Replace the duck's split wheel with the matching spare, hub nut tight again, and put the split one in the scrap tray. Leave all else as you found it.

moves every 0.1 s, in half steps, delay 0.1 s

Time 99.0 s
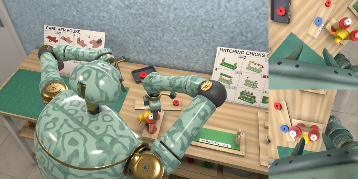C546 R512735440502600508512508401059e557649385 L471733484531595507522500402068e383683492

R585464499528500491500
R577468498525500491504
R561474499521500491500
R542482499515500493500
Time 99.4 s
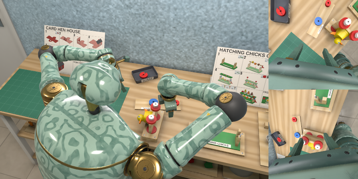C546 R530728440508596528514527405070e567648369 L471733484531595507522500402068e383683492

R522492500
hold
hold
hold
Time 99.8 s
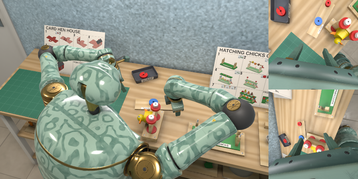C546 R534726440510594532514531406070e568648367 L471733484531595507522500402068e383683492

hold
R500498500
hold
hold
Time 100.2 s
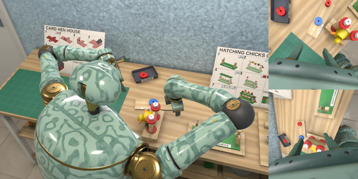C546 R534726440511594532514531406070e568648367 L471733484531595507522500402068e383683492

hold
hold
hold
hold
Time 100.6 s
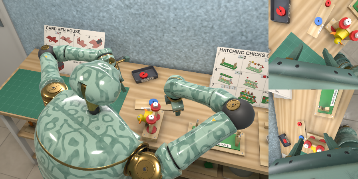C546 R534726440511594532514531406070e568648367 L471733484531595507522500402068e383683492

done
